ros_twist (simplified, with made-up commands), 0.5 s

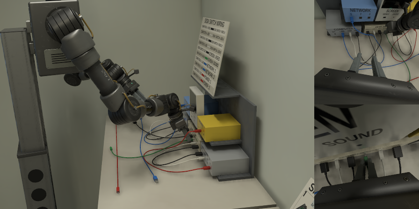R 584 -97 844, 41 -9 -91, -21 -98 0, 9. L 442 155 983, 58 -41 -71, -57 -82 0, 31. Base. Camera -5 -1502 1486, 29 91 -29, 95 -31 -5

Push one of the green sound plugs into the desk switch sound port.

right_twist: {linear: {x: 0.024, y: -0.005, z: 0.000}, angular: {x: -0.01, y: 0.00, z: 0.01}}
right_gripper: {position: 0.000}
left_twist: {linear: {x: 0.000, y: 0.000, z: 0.000}, angular: {x: 0.00, y: 0.00, z: 0.00}}
left_gripper: {position: 0.031}
cmd_vel: {linear: {x: 0.000, y: 0.000}, angular: {z: 0.000}}
